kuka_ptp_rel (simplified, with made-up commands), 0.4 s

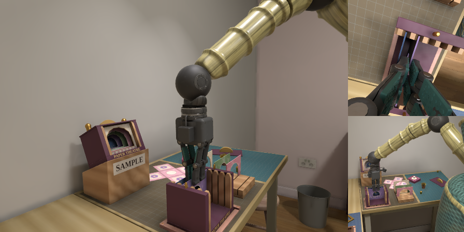R joints 134 -15 33 83 -18 -53 -32, 740 204 108, -1 -1 -100, -97 23 0, 5. Torso joints 536. Camera 578 709 317, 39 -91 -11, -92 -39 -3

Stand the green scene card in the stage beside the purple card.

PTP_REL {A1 -0.15, A2 -0.08, A3 -0.08, A4 -0.05, A5 -0.01, A6 0.05, A7 0.01}
GRIP(15.9)
